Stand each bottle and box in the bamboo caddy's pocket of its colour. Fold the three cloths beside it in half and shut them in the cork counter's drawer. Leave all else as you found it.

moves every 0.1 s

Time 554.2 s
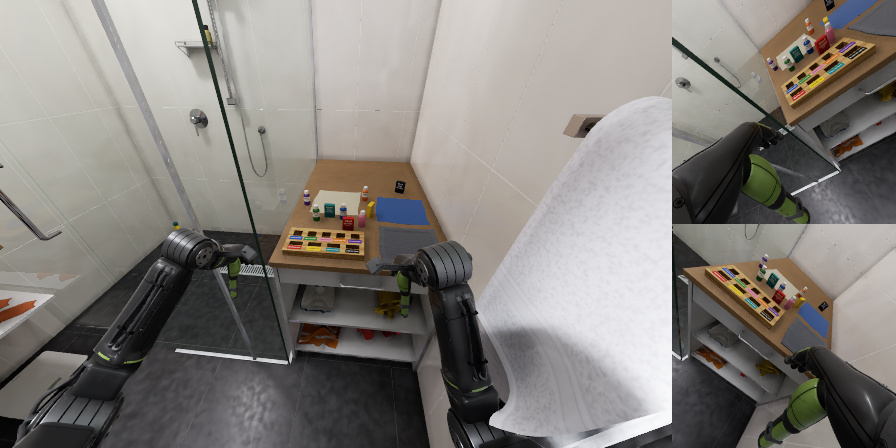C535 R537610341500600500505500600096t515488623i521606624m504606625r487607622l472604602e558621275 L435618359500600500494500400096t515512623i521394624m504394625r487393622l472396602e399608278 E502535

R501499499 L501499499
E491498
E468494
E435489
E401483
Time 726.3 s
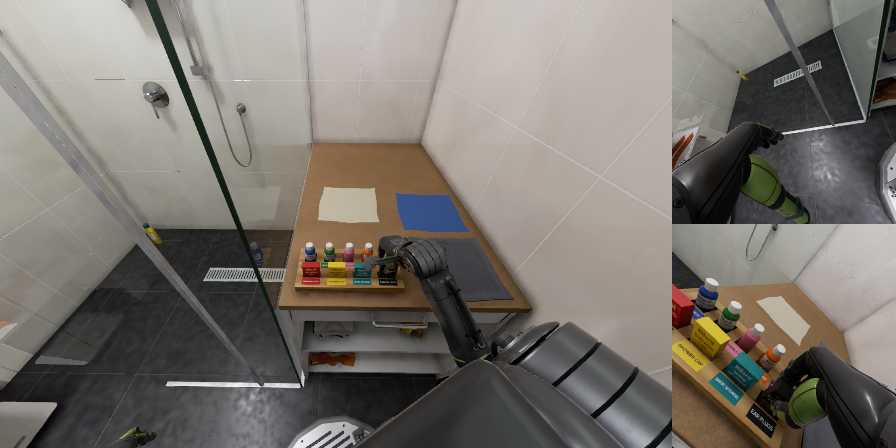C541 R534627353501599514487486598016t515527624i521558626m504557625r488554622l472555610e571627271 L396672255507599485543483411096t515512623i521394624m504394625r487393622l472396602e408607166 E473542

R498500501
R499500502
hold
R501501501
R500502501
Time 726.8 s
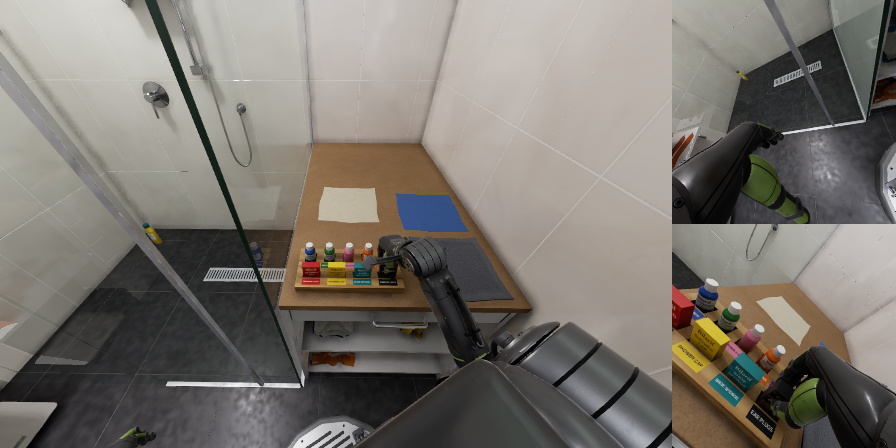C541 R534627354501599514487487598016t515527624i521558626m504557625r488554622l472555610e571627272 L396672255507599485543483411096t515512623i521394624m504394625r487393622l472396602e408607166 E473542

hold
hold
R500500502
hold
R500501501
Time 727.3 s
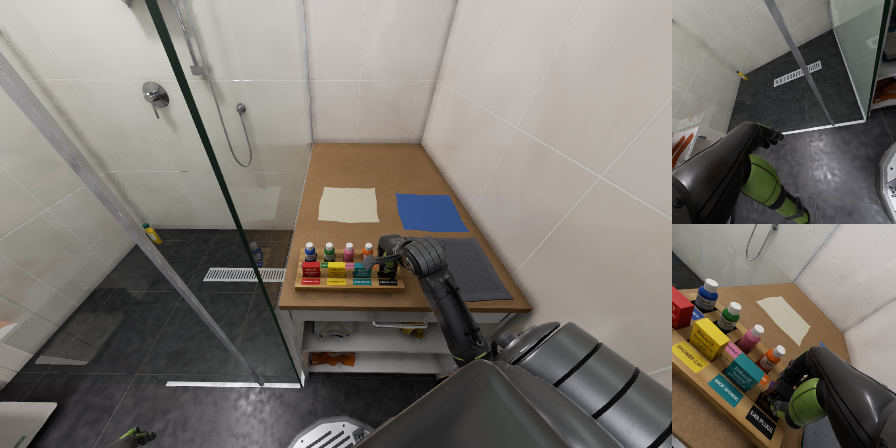C541 R533627354501599513487487598016t515527624i521558626m504557625r488554622l472555610e571627272 L396672255507599485543483411096t515512623i521394624m504394625r487393622l472396602e408607166 E473542

hold
R500502500
R500501501
R501500502
R500499502
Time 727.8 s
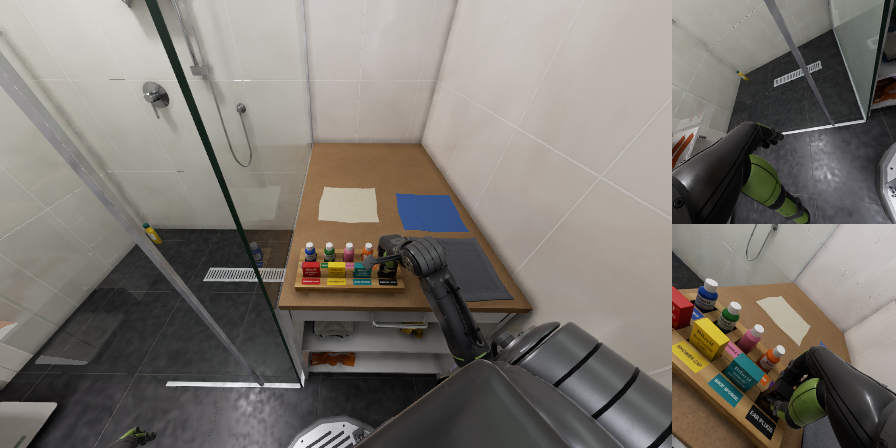C541 R534627354501599514486487598016t515527624i521558626m504557625r488554622l472555610e571627272 L396672255507599485543483411096t515512623i521394624m504394625r487393622l472396602e408607166 E473542

R500500500
R500501500
hold
R500502500
R501501501t500510497i500493497
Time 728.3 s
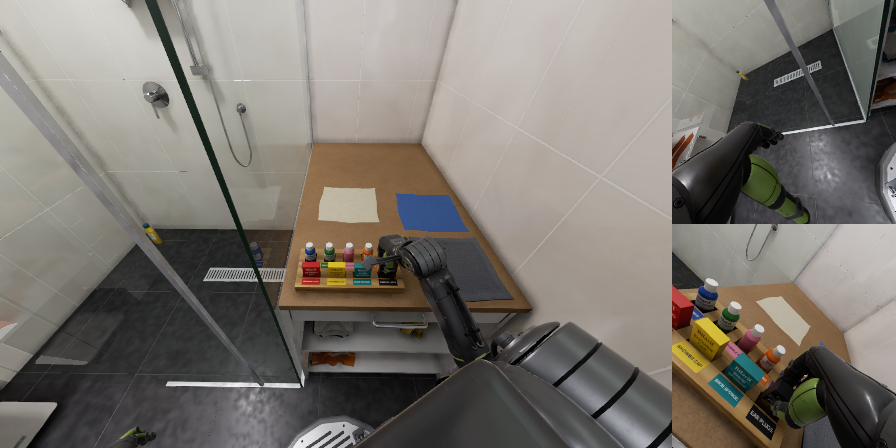C541 R534627354501599514487487598016t515527624i521558626m504557625r488554622l472555610e571627272 L396672255507599485543483411096t515512623i521394624m504394625r487393622l472396602e408607166 E473542

R502500501
R500500500
hold
R500500500
R500501500
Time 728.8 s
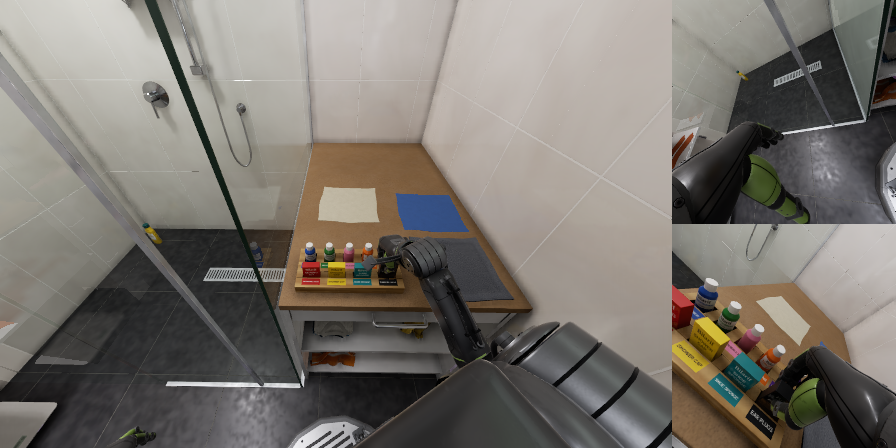C541 R534627354501599514487487598016t515527624i521558625m504557625r488554622l472555610e571627271 L396672255507599485543483411096t515512623i521394624m504394625r487393622l472396602e408607166 E473542

hold
R500502501
R500502501
R500502500
hold
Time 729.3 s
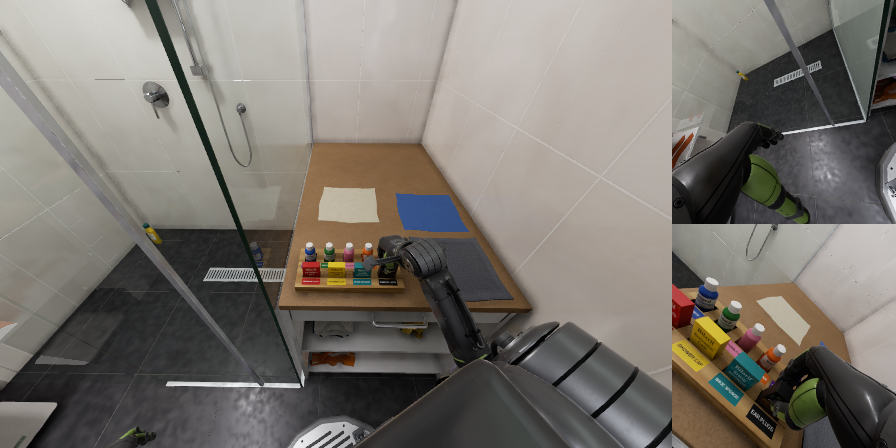C541 R534628354501599514487487598016t514526624i521557625m504557625r488554622l472555610e571627271 L396672255507599485543483411096t515512623i521394624m504394625r487393622l472396602e408607166 E473542

hold
hold
R500501501
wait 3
R500500501
R500499501
hold
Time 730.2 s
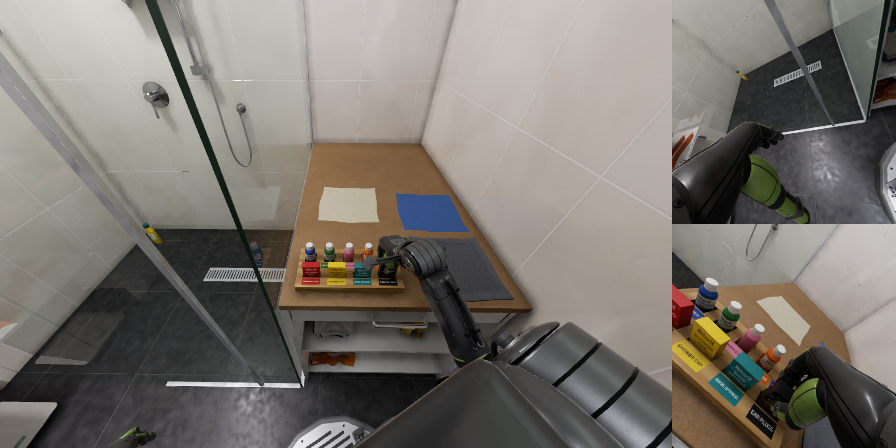C541 R534628354501599514487487598016t514526624i521558625m504557625r488554622l472555610e571627271 L396672255507599485543483411096t515512623i521394624m504394625r487393622l472396602e408607166 E473542

R501499500
R501498499
R501499499
R500501499
hold
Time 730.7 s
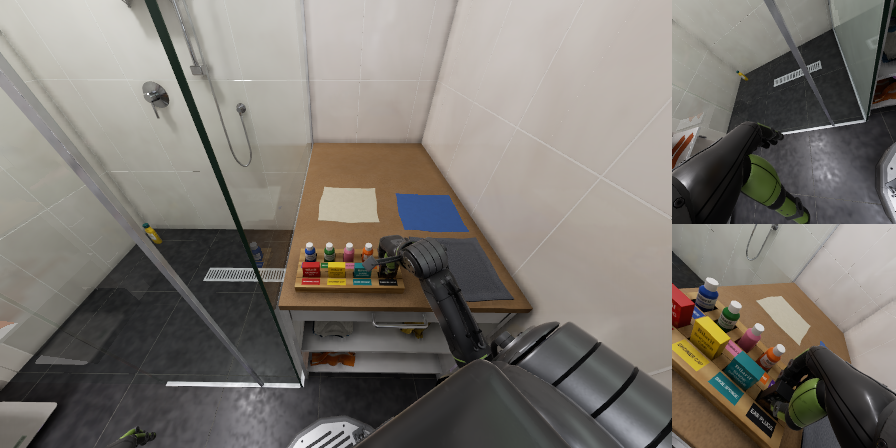C541 R534627353501599514487487598016t514526624i521558625m504557625r488554622l472555610e571627271 L396672255507599485543483411096t515512623i521394624m504394625r487393622l472396602e408607166 E473542

R500501500t502511498i499494499
R500501501
R500501501
R500501500
R501502500t500510498i500492497m501498499r500498499
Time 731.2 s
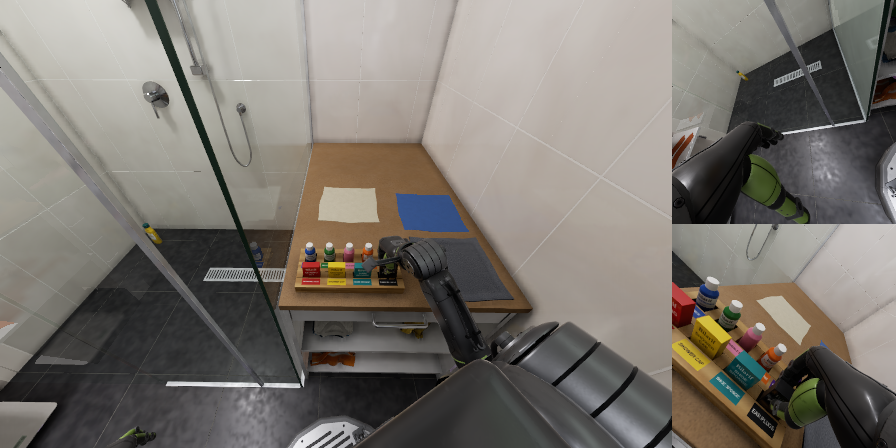C541 R534628353501599514486487598016t516527624i521559626m504557625r488553622l472555610e571627270 L396672255507599485543483411096t515512623i521394624m504394625r487393622l472396602e408607166 E473542

R501502500
R501502500
hold
hold
R501502501
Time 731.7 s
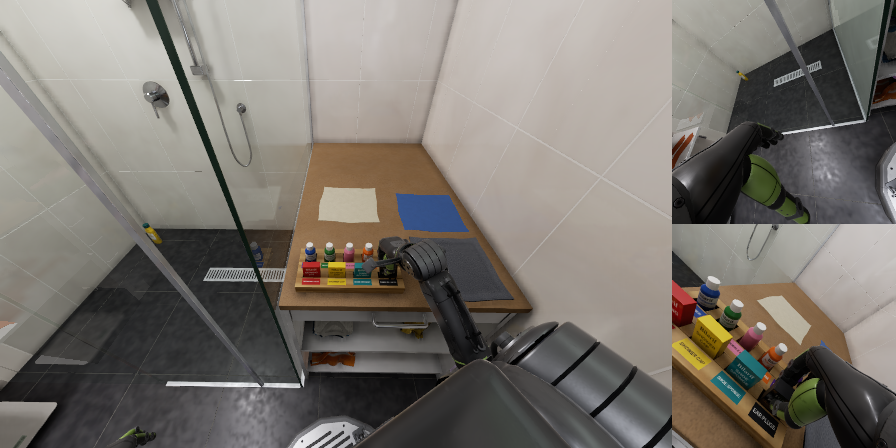C541 R534629353501599514486487598016t516527624i521558626m505557625r487553622l472555610e571627270 L396672255507599485543483411096t515512623i521394624m504394625r487393622l472396602e408607166 E473542

hold
R501501500
R501501500499500499500
R501500501500500500500
hold
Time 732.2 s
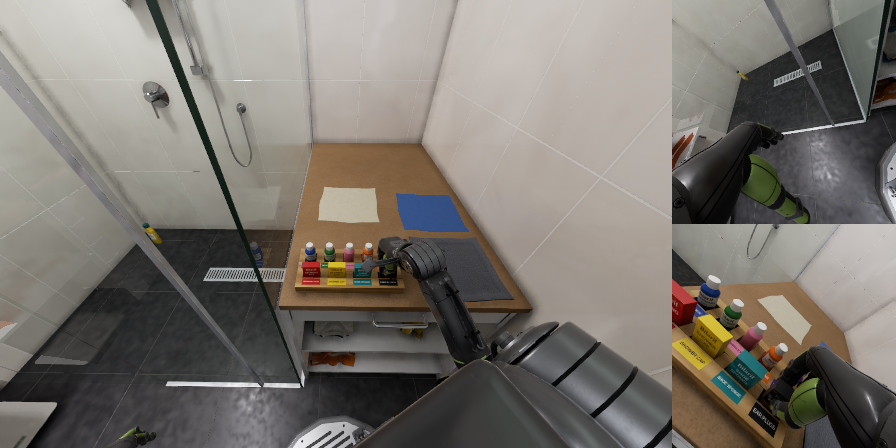C541 R534629353502599513486487598016t516527624i521558626m505557625r487553622l472555610e571627270 L396672255507599485543483411096t515512623i521394624m504394625r487393622l472396602e408607166 E473542

hold
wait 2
Rt498510498m500499500
R501500500500500502500
R502500500500500504500
R503500501500500505500
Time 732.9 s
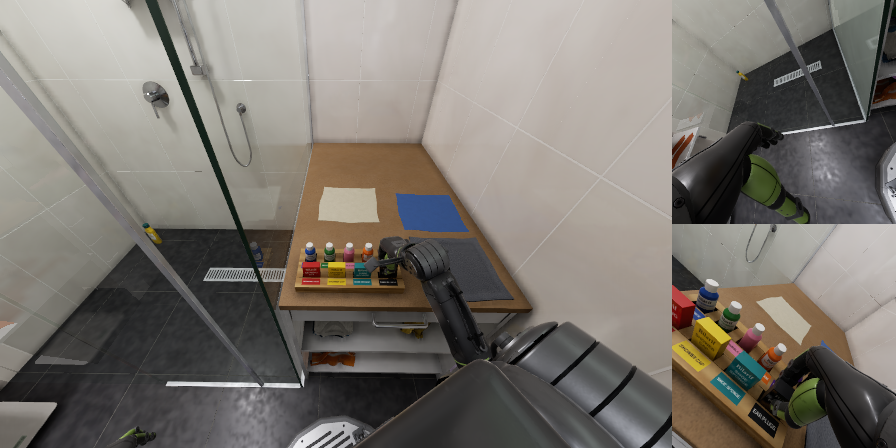C541 R534628353498599514487486598016t515527624i521558626m505557625r487553622l472555610e571627269 L396672255507599485543483411096t515512623i521394624m504394625r487393622l472396602e408607166 E473542

R503500501500500505500
R503500500500500505500
R502501500500500504500
R501503500500500503500
R501505501
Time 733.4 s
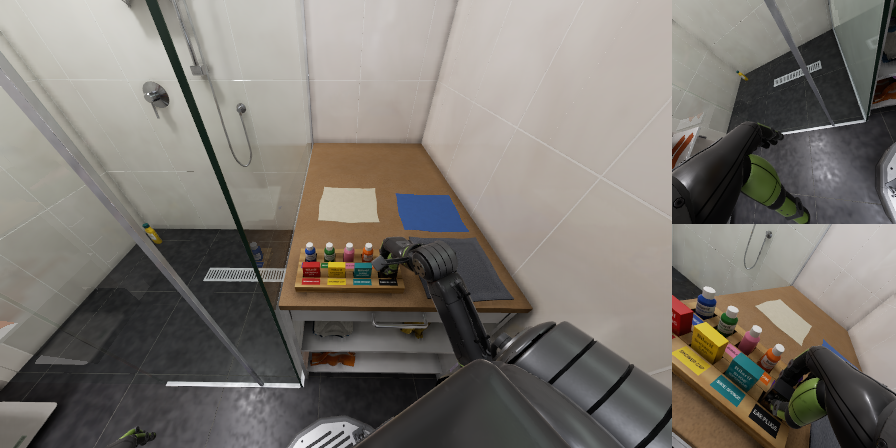C541 R534628353491599514488485598016t515527624i521558626m505557625r487553622l472555610e571627267 L396672255507599485543483411096t515512623i521394624m504394625r487393622l472396602e408607166 E473542

R501505501
R501506500
R501500501
R502498501
hold
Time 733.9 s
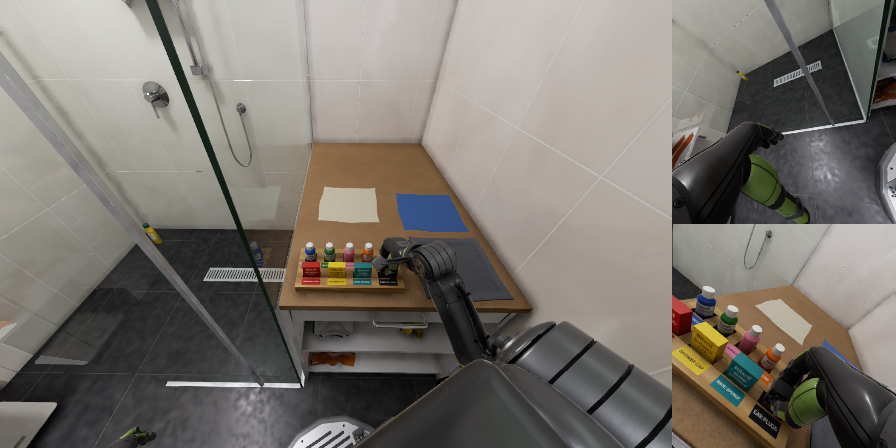C541 R534629353491599514488485598016t515527625i521558626m505557625r487554622l472555610e571627267 L396672255507599485543483411096t515512623i521394624m504394625r487393622l472396602e408607166 E473542

hold
hold
hold
R500500500
R499499500
R498499500499500501500
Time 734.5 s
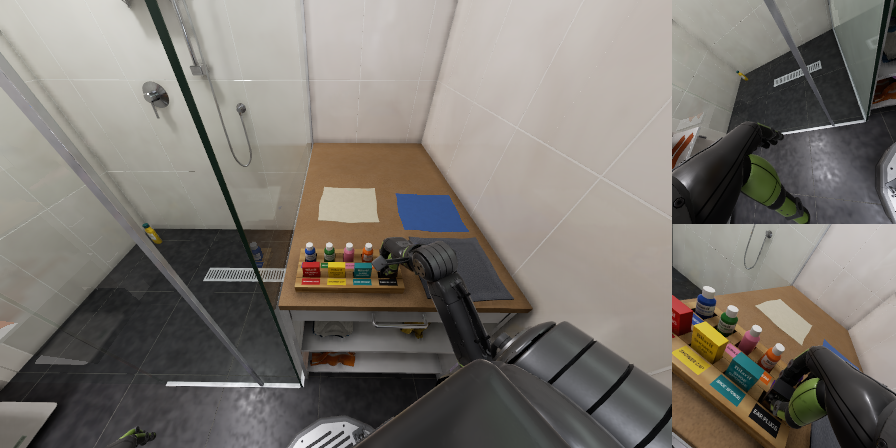C541 R534628353491599514488485598016t515527625i521558626m505557625r487554622l472555610e571627267 L396672255507599485543483411096t515512623i521394624m504394625r487393622l472396602e408607166 E473542

R499499501498499502500
R501499502497499503500
R502499503496500504500
R502499502496500504500
R502499502497500503500
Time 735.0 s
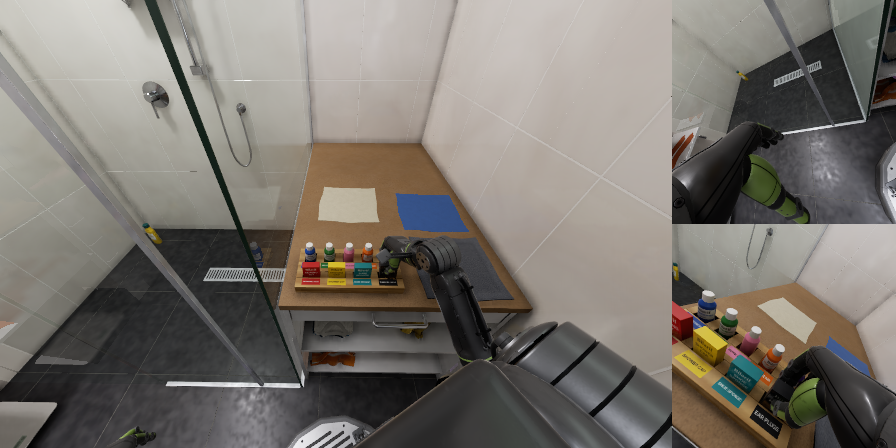C541 R534628353484598508488490599016t515527625i521558626m505557625r487554622l472555610e571627269 L396672255507599485543483411096t515512623i521394624m504394625r487393622l472396602e408607166 E473542

R501500502497500503500t501510497
R501500502496499504500
R502500502496499504500
R501502502
R500504501
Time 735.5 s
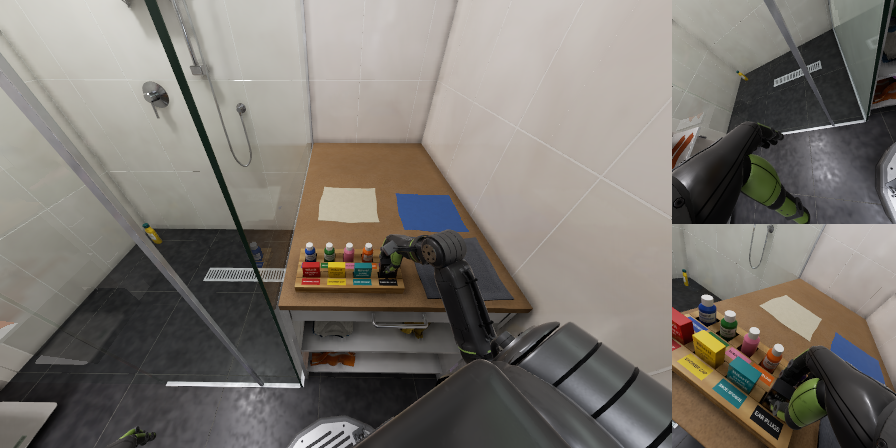C541 R535628354479598502488495599016t515527624i521558626m505557625r487554622l472555610e571626272 L396672255507599485543483411096t515512623i521394624m504394625r487393622l472396602e408607166 E473542

R500504500
R501505499
R501499500
hold
hold
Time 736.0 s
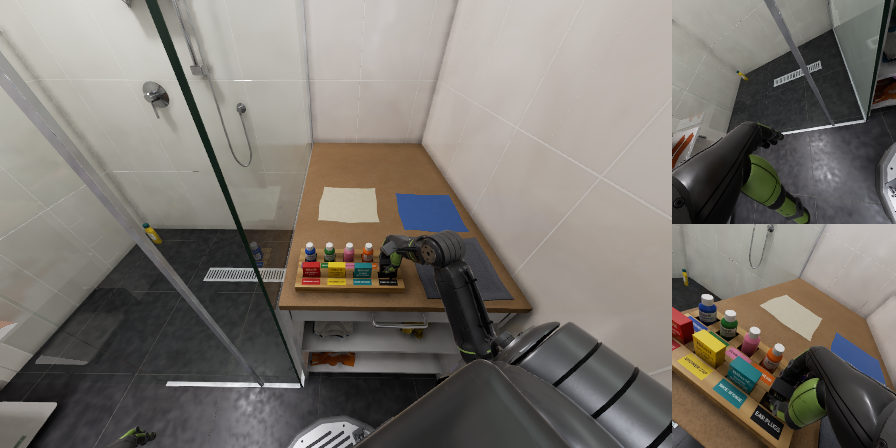C541 R535629354479598502488495599016t516527624i521558626m505557625r487554622l472555610e571626272 L396672255507599485543483411096t515512623i521394624m504394625r487393622l472396602e408607166 E473542

hold
hold
Rt499510498r501497499
hold
R501498500
R501497500
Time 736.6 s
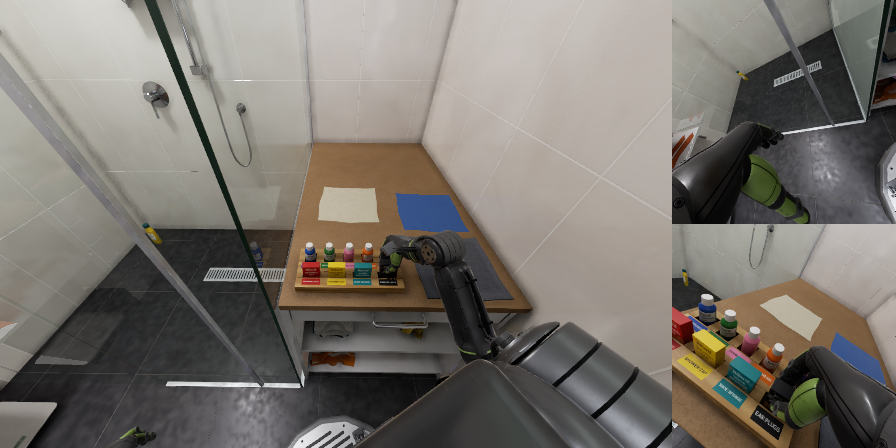C541 R535629354479598502488495599016t515527624i521558626m505557625r488554622l472555610e571626271 L396672255507599485543483411096t515512623i521394624m504394625r487393622l472396602e408607166 E473542

hold
R499499500
R497499500
R496499499
hold
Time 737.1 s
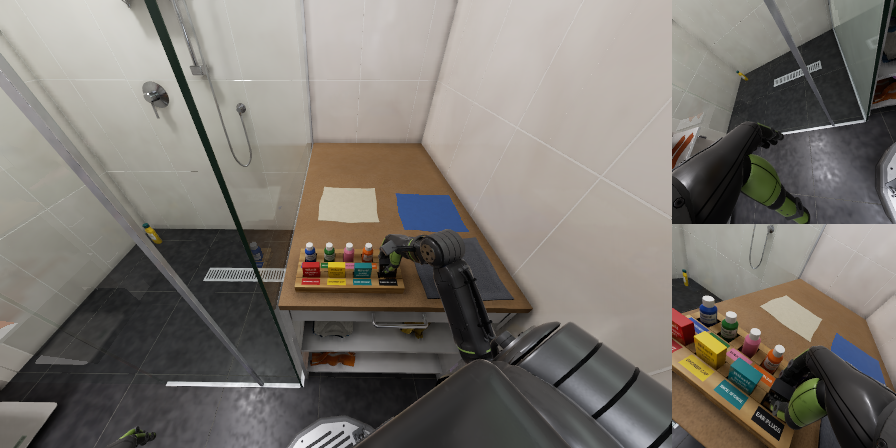C541 R534628354479598503488495599016t515527624i521558626m505557625r488554622l472555610e571627272 L396672255507599485543483411096t515512623i521394624m504394625r487393622l472396602e408607166 E473542

R499500500
R500502501
R500503501
R500503500
R500503500
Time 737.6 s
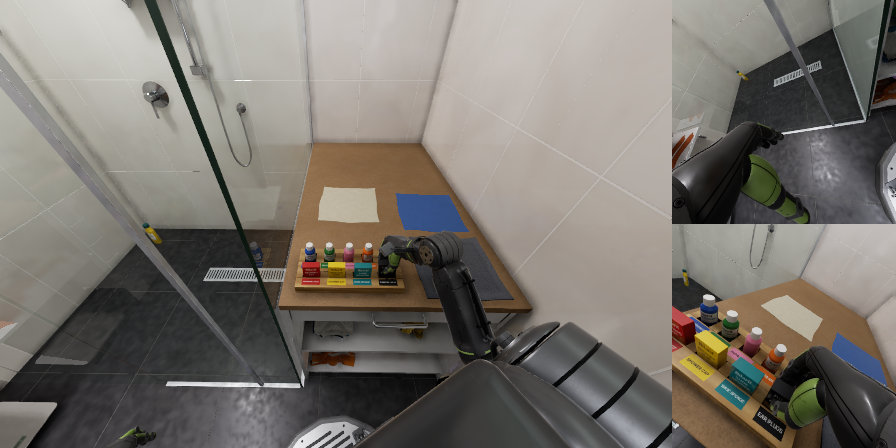C541 R534629354479598503488495599016t515527624i521558626m505557625r488554622l472555610e571627271 L396672255507599485543483411096t515512623i521394624m504394625r487393622l472396602e408607166 E473542

R500503500
R501503500
R501503500500500501500
R501503500500500502500
R502503500500500502500
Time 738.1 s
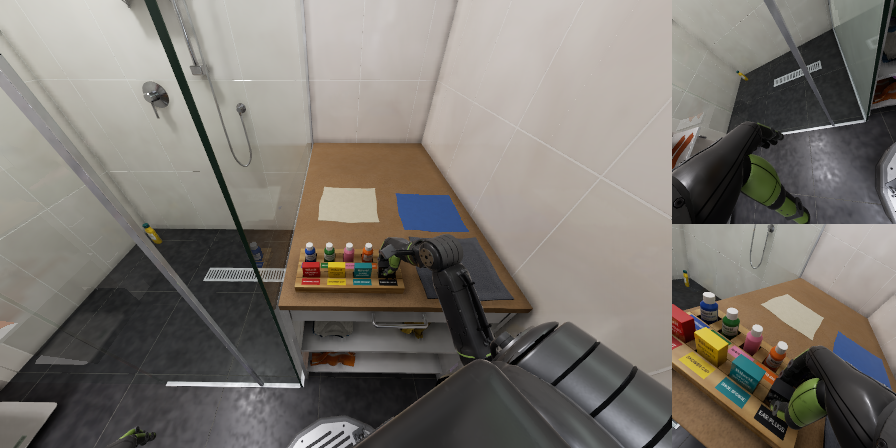C541 R534631354477597503488495599016t515527624i521558626m505557625r488554622l472555610e571627269 L396672255507599485543483411096t515512623i521394624m504394625r487393622l472396602e408607166 E473542

R502503500500500502500
R501503500500501503500
R501503501500501503500
R502503501500500502500
R502503500
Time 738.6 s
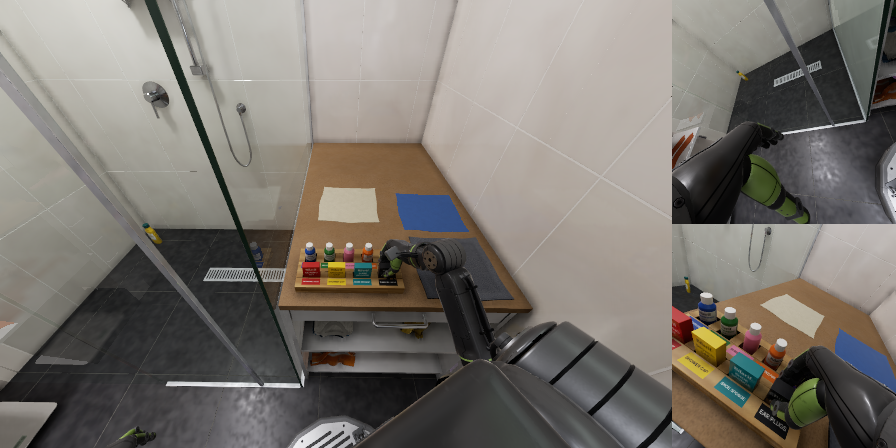C541 R535633354473596503489494599016t515527624i521558626m505557625r488554622l472555610e571627267 L396672255507599485543483411096t515512623i521394624m504394625r487393622l472396602e408607166 E473542

R500503500500500501500
R500503500
R500500500
hold
hold
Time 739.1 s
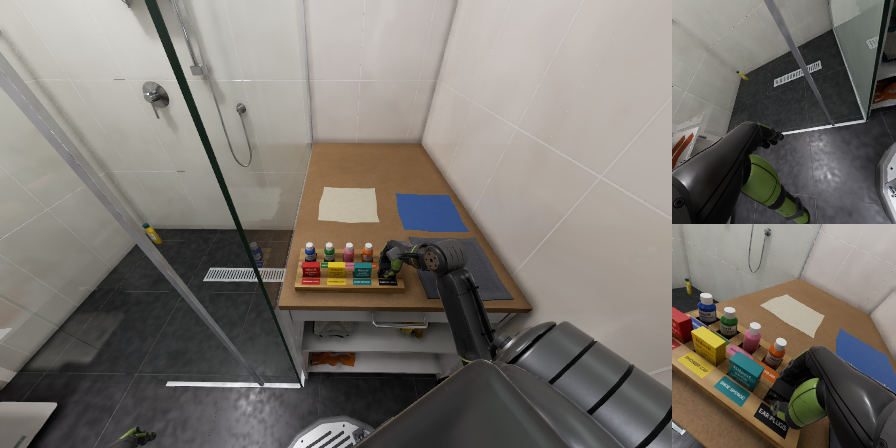C541 R535633354472596503489494599016t515527624i521558626m505557625r488554622l472555610e571627267 L396672255507599485543483411096t515512623i521394624m504394625r487393622l472396602e408607166 E473542

hold
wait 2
Rt500508499i499494498
Rt500503500i500498500m500499500r500499500
Rt500499500i500501500m500501500r500501500l500501500
Rt500497500i500503500m500503500r500503500l500503500
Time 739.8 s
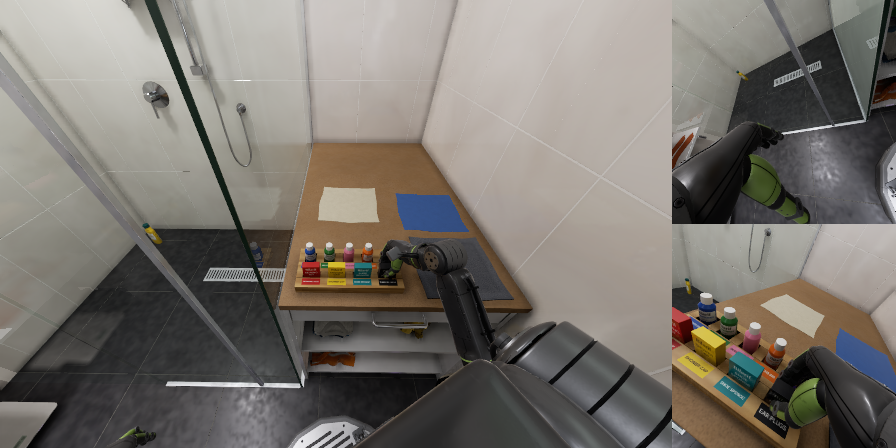C541 R535633354472596503489494599018t515526625i521559626m505557626r488554623l472555610e571627267 L396672255507599485543483411096t515512623i521394624m504394625r487393622l472396602e408607166 E473542

Rt500495500i500505500m500505500r500504500l500506500
Rt500492500i500513500m500513500r500517500l500515500
Rt500497500i500510500r500514500
R500499500t500501500r500510499
Rt500503500m499502500r500504499l501506499
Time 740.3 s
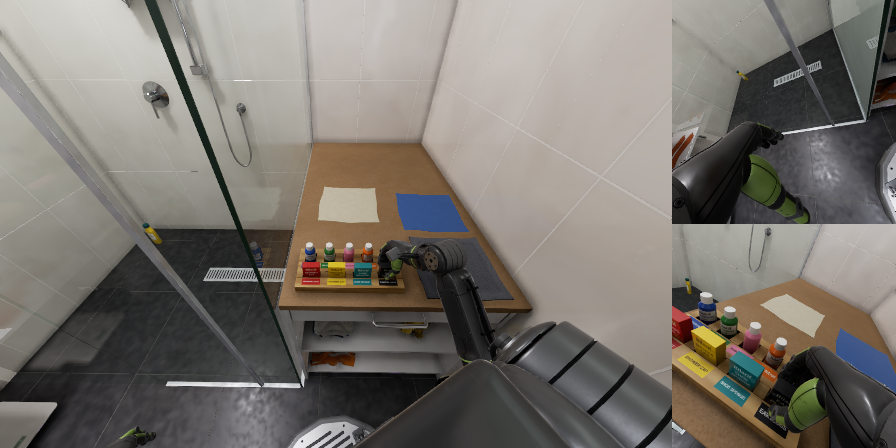C541 R535633354472596503489494599036t515520625i521571626m505570625r488570622l472570610e571627266 L396672255507599485543483411096t515512623i521394624m504394625r487393622l472396602e408607166 E473542

hold
Rr500501500
Rt500501500
hold
hold
R500493501
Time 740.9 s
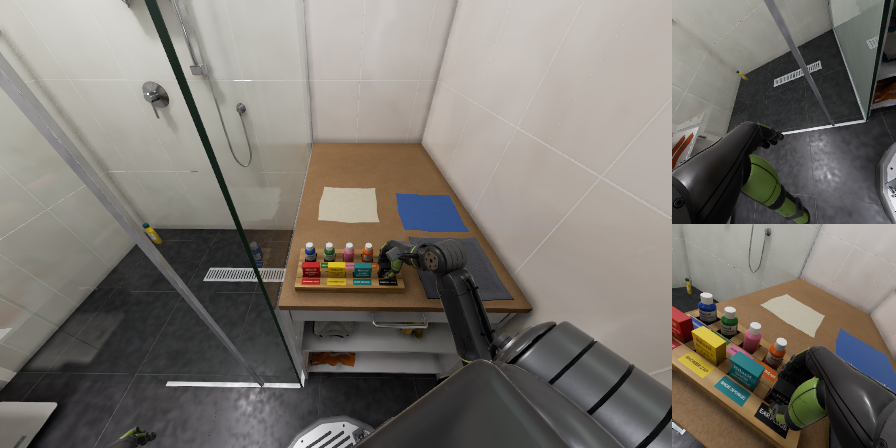C541 R535633354472596503489494599034t515522625i521571626m504571625r488572622l473574609e571627266 L396672255507599485543483411096t515512623i521394624m504394625r487393622l472396602e408607166 E473542

R500485501
R500478501
R500473500
R500471500
R500472500
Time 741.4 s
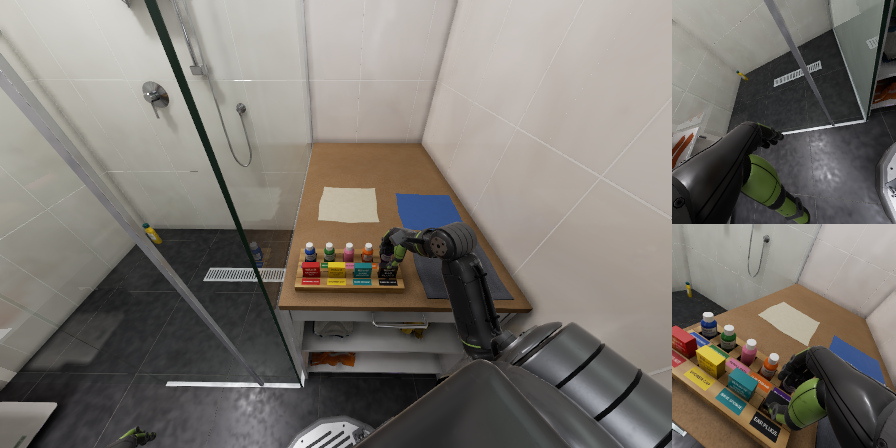C541 R535620354472596503489494599033t515522625i521571626m504571625r488572622l473574609e572626275 L396672255507599485543483411096t515512623i521394624m504394625r487393622l472396602e408607166 E473542

R501478501
R500485501
R500493500
hold
R500499500
hold
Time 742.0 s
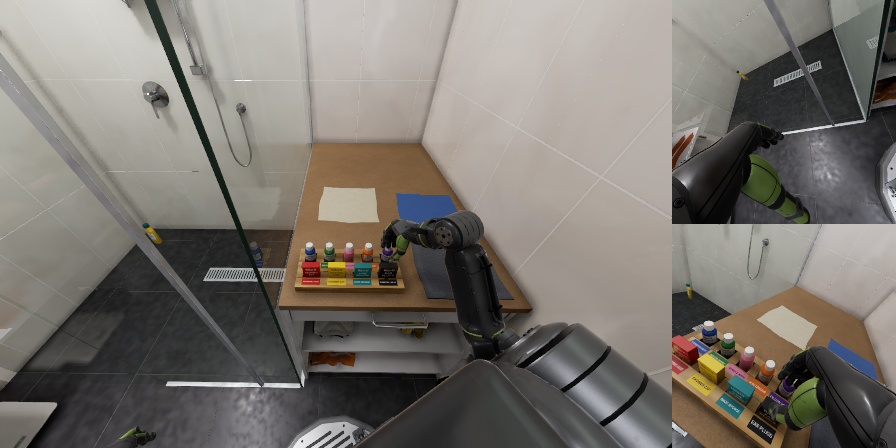C541 R535614354472596503489494599033t515522625i521571626m504571625r488572622l473574609e573624280 L396672255507599485543483411096t515512623i521394624m504394625r487393622l472396602e408607166 E473542

hold
R504499504
R514498514502502498500e496499507
R527496527504505495500e492499513
R540494538505507493500e490497519
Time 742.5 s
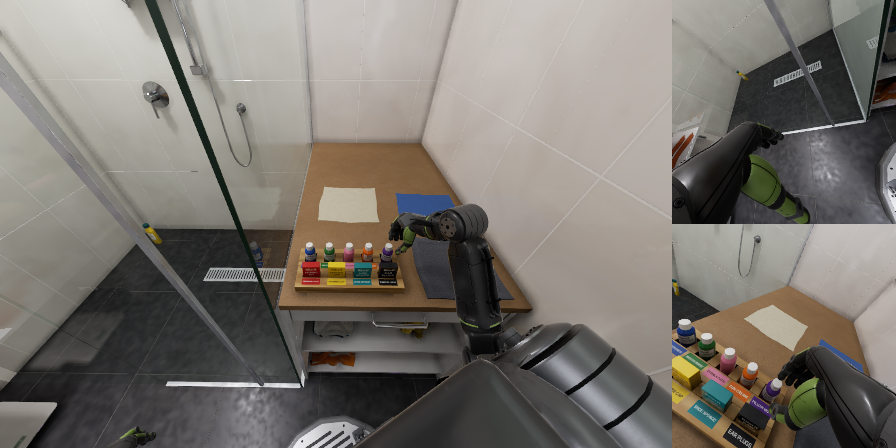C541 R543613362477597508493491599033t515522625i521571626m504571625r488572622l473574609e572624283 L396672255507599485543483411096t515512623i521394624m504394625r487393622l472396602e408607166 E473542

R553493544505509491500e489495524
R563494543504510490500e487493528
R569497539502509489500e485491530
R568502533499508490500e485488531
R563508525497506492500e485486530
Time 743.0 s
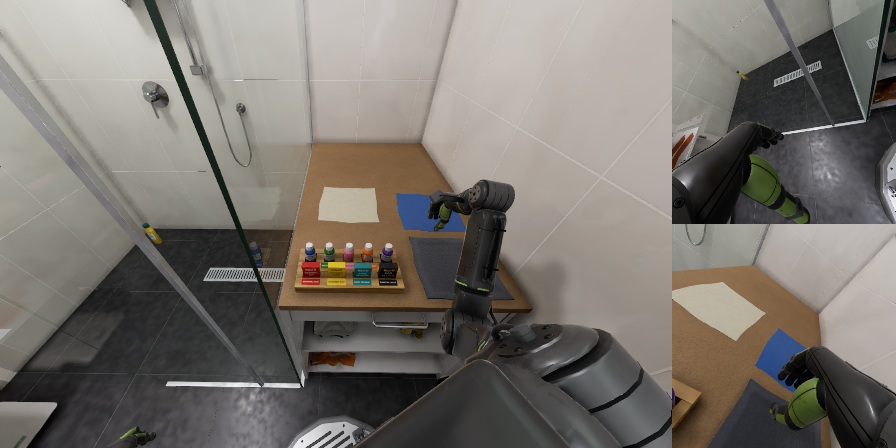C541 R579613383495599512507489599033t515522625i521571626m504571625r488572622l473574609e565619299 L396672255507599485543483411096t515512623i521394624m504394625r487393622l472396602e408607166 E473542

R554513517495504494500e486485528
R542515511494501496500e488485525
R530515507494499497500e490487521
R519513504495498498500e492489515
R511510502496498499500e494492510
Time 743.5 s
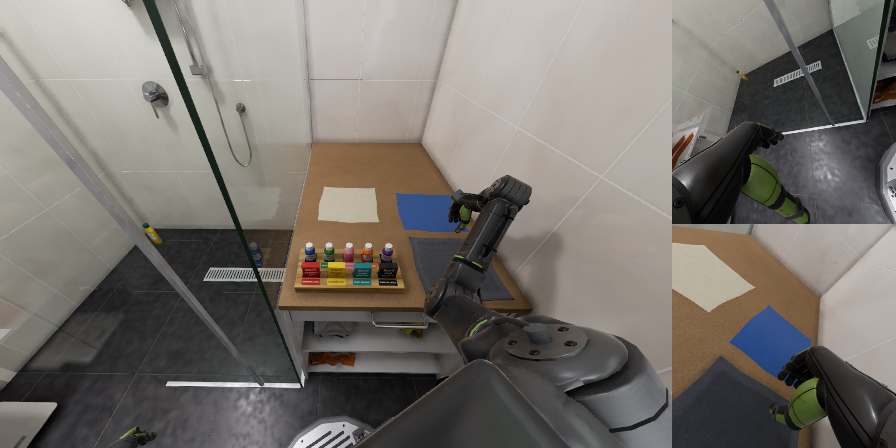C541 R597621387499600501506499600033t515522625i521571626m504571625r488572622l473574609e559611311 L396672255507599484543483411096t515512623i521394624m504394625r487393622l472396602e408607166 E473542

hold
hold
R500499499
hold
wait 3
R499498499
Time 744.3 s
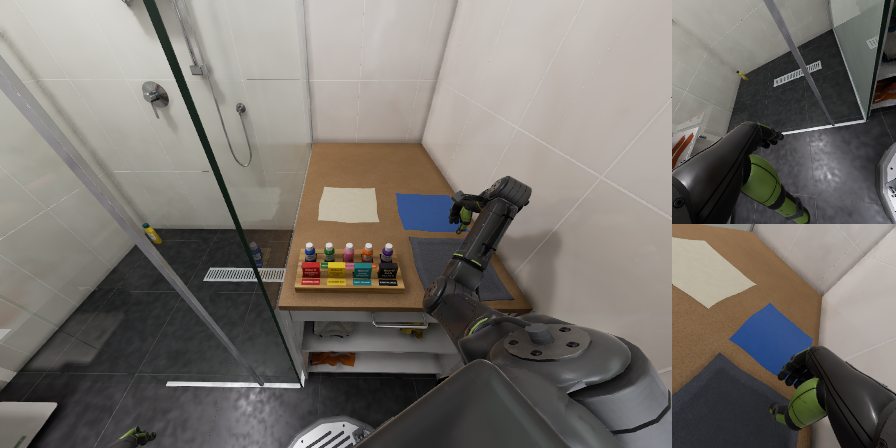C541 R598622387500600500505500600033t515522625i521571626m504571625r488572622l473574609e559610313 L396672255507599484543483411096t515512623i521394624m504394625r487393622l472396602e408607166 E473542

hold
hold
hold
R500506499t500493500i500507500m500507500r500506500l500506500
R500514499
R500523499r500505500
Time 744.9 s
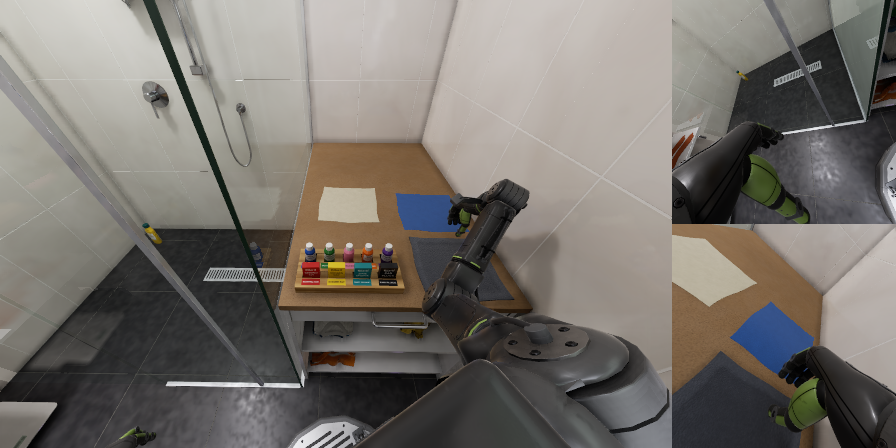C541 R598625387500600500505500600044t515518625i521576626m504576626r488576622l473579609e558612311 L396672255507599484543483411096t515512623i521394624m504394625r487393622l472396602e408607166 E473542

R499527498
R499529498
R499529499
R499522499
R499515498
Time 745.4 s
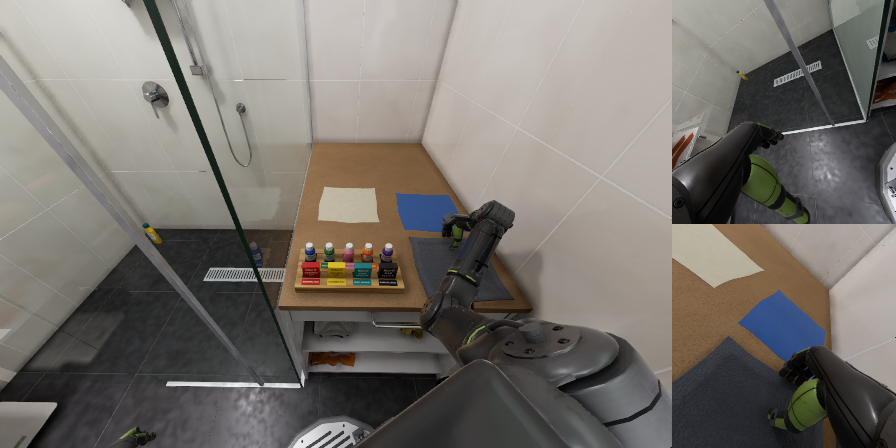C541 R597640386500600500505500600047t515516625i521578626m504578625r488578622l473580609e556616306 L396672255507599484543483411096t515512623i521394624m504394625r487393622l472396602e408607166 E473542

R500507499
hold
hold
hold
R500500499
R500501499
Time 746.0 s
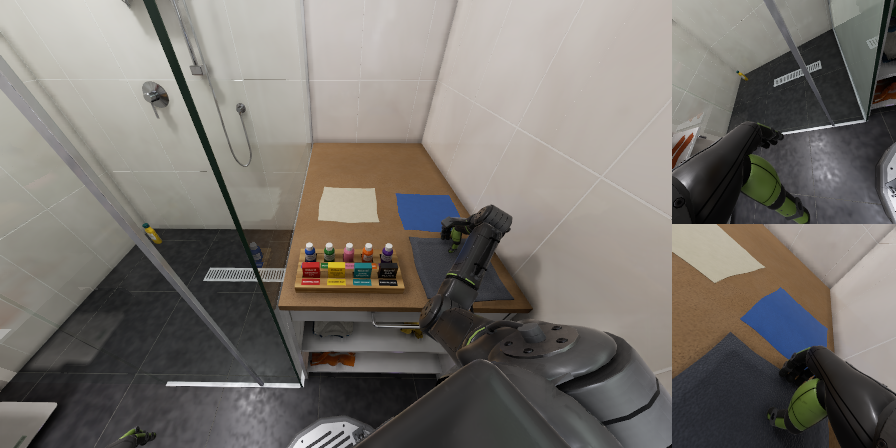C541 R597642386500600500505500600047t515516625i521578626m504578625r488578622l473580609e556617305 L396672255507599484543483411096t515512623i521394624m504394625r487393622l472396602e408607166 E473542

R500502500
R500502500
R500502500
R499503499
R499503499
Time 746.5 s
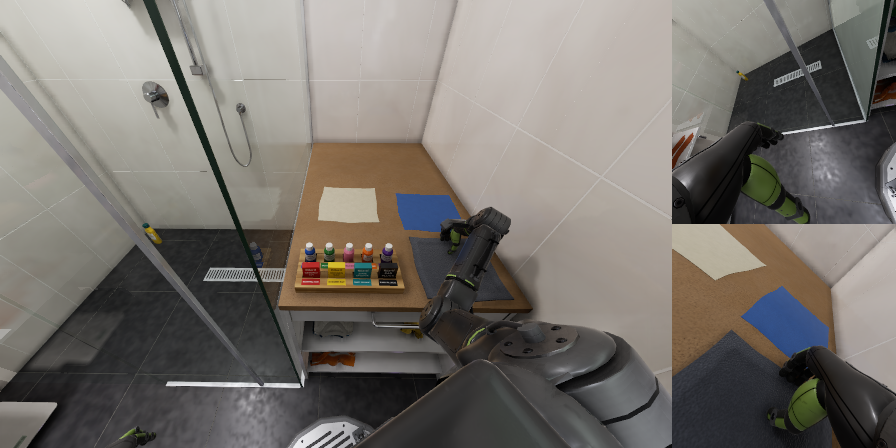C541 R597644386500600500506500600047t515516625i521578626m504578625r488578622l473580609e556617305 L396672255507599485543483411096t515512623i521394624m504394625r487393622l472396602e408607166 E473542

R500502499
R500503499
hold
Ri500499499
R499503500
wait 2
Rt500506500i500495500m500495500r500495500l500494500
hold
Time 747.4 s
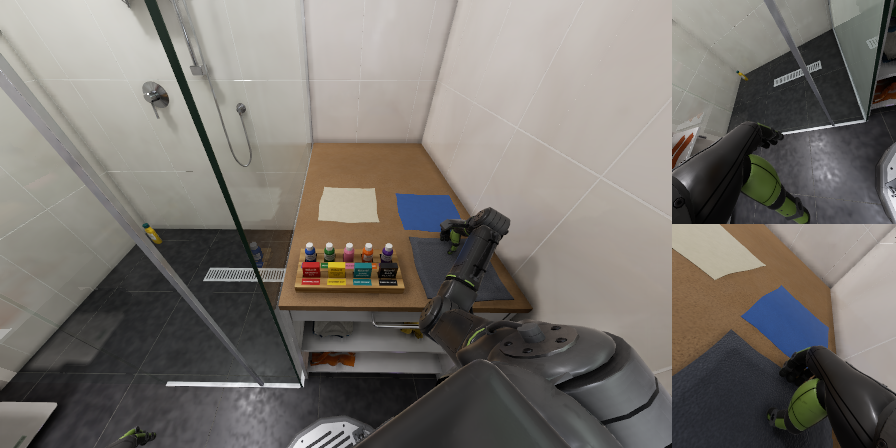C541 R598644387500600500506500600047t515516625i521577625m504577625r488577622l473578609e556617305 L396673255507599485543483411096t515512623i521394624m504394625r487393622l472396602e408607166 E473542

R500503499r500495500l500494500
Ri500496501m500494500r500495500l500495500
Rt500501500r500495500l500495500
Ri500495500m500494500r500495500l500495500
R500504499i500493499m500494499r500495500l500495500
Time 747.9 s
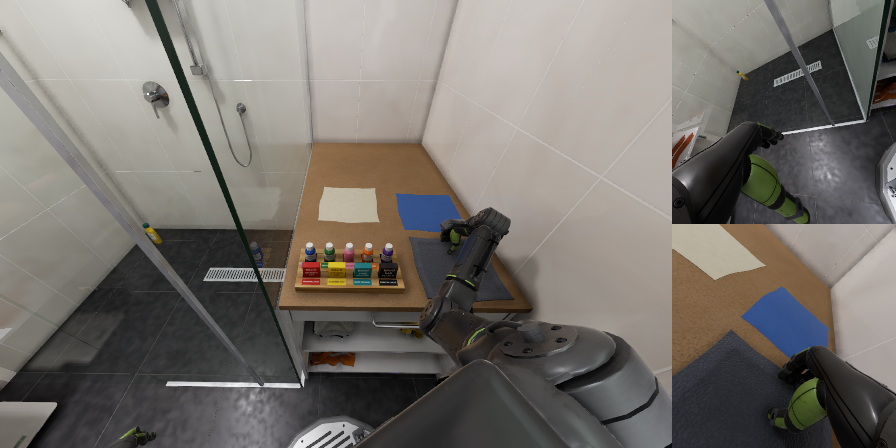C541 R598644387500600501506499600042t515516625i521573626m504573626r488568622l473569609e556617305 L396673255507599485543483411096t515512623i521394624m504394625r487393622l472396602e408607166 E473542

Ri500492499m500493499r500495500l500495500
Rr500495500l500496500
Ri500495500m500494500r500495500l500496500
Ri500495500m500495500r500495500l500496500
Ri500494500m500494500r500495500l500496500
